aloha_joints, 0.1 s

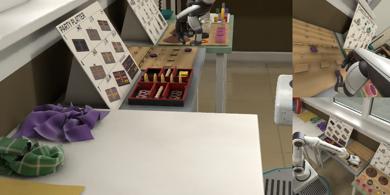R joints 32 9 119 -21 18 16, 552 -303 765, 0 -1 -100, 79 -62 0, 17, tips 24 40 155, 24 94 157, 9 62 105, -14 57 94, -31 56 84. Torso joints 316. Base. Camera 169 1582 1266, 27 -89 -35, -96 -28 -4
[0.558, 0.162, 2.077, -0.370, 0.308, 0.284, 0.12, 0.024, 0.040, 0.155, 0.024, 0.094, 0.157, 0.009, 0.062, 0.105, -0.014, 0.057, 0.094, -0.031, 0.056, 0.084, 0.316, 0.000, 0.000, 0.000]

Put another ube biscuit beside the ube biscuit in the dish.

[0.594, 0.165, 2.072, -0.023, 0.294, -0.147, 0.12, 0.024, 0.040, 0.155, 0.024, 0.093, 0.157, 0.009, 0.062, 0.105, -0.014, 0.057, 0.094, -0.030, 0.056, 0.084, 0.316, 0.000, 0.000, 0.000]
